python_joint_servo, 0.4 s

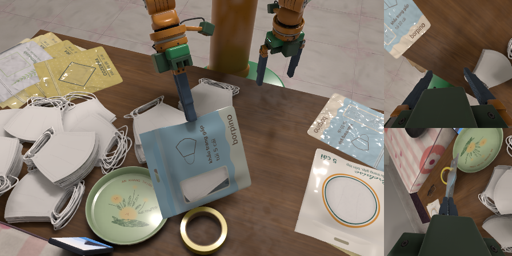R joints -19 28 25 120 41 -73 80, 360 -312 208, 60 5 -80, -80 -6 -60, 2. L joints 7 -7 -54 91 2 -101 55, 226 -28 103, 0 0 -100, 0 -100 0, 80. Torso joints 539. Camera 808 -473 755, -59 22 -78, 34 94 0
right.servo_j([-0.326, 0.483, 0.434, 2.098, 0.713, -1.271, 1.401])
right.gripper.move(0.002)
left.servo_j([0.119, -0.121, -0.946, 1.593, 0.028, -1.762, 0.956])
left.gripper.move(0.080)
torso.move(0.539)

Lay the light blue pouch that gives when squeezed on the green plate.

right.servo_j([-0.218, 0.478, 0.511, 1.952, 0.582, -1.274, 1.538])
right.gripper.move(0.004)
